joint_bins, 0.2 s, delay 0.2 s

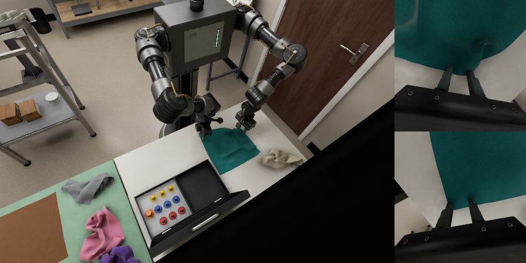R joints 91 14 -124 116 -59 -13 107, 399 -131 856, -1 0 -100, 99 -16 -1, 35. L joints 90 9 -121 98 -59 -4 95, 472 91 856, 0 0 -100, -99 -12 0, 35. Torso joints 792. Base. Camera 896 -499 1835, -46 30 -84, 49 87 5

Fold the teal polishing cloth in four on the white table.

128 128 128 128 128 128 128 81 128 128 128 128 128 128 128 81 128 128 128 128
